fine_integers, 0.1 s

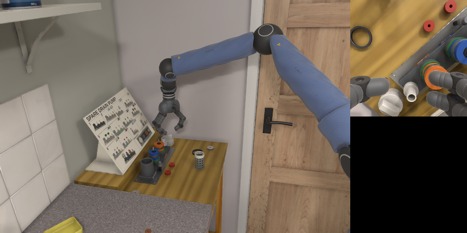R 570 -929 143, 2 0 -100, 94 35 2, 50, tips 0 -37 161, 15 36 162, -15 36 162. Base. Camera 701 365 795, -11 -91 -40, -99 14 -4
57043,-92912,14254,17865,25670,140,5023,0,-3691,16056,1517,3574,16234,-1517,3590,16210,0,0,0

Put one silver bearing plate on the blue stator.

51717,-93334,13389,15713,27122,45,5003,0,-3700,16054,1517,3543,16272,-1517,3631,16196,1,-5,-2
